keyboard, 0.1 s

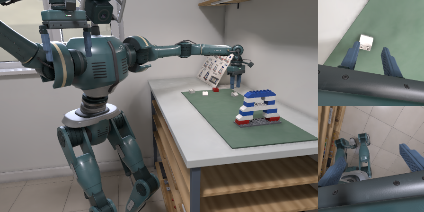R -262 72 733, 0 100 0, -69 0 -72, 110. L 439 356 1428, 0 100 -1, -81 -1 -59, 45. Base. Camera 1266, -1 31 95, 100 4 0

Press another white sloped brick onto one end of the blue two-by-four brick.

L> d1 f6 w4 e1
